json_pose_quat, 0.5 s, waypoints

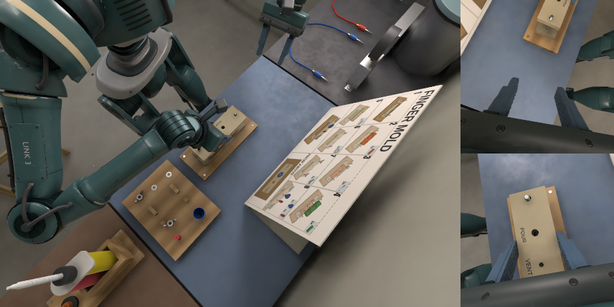R 331 -123 78, 14 50 -86, 96 -28 -1, 58. L 375 120 150, -5 -50 -87, -100 10 0, 56. Base. Camera 496 -355 672, -17 30 -94, 90 44 -2
{"right": {"position": [0.331, -0.123, 0.078], "rotation": [0.164, -0.772, -0.577, -0.211], "gripper": 0.058}, "left": {"position": [0.375, 0.120, 0.150], "rotation": [0.191, 0.649, -0.716, 0.173], "gripper": 0.056}, "base": [0.000, 0.000, 0.000]}

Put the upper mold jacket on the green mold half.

{"right": {"position": [0.333, -0.123, 0.074], "rotation": [0.161, -0.773, -0.578, -0.209], "gripper": 0.048}, "left": {"position": [0.375, 0.121, 0.150], "rotation": [0.188, 0.646, -0.720, 0.171]}}
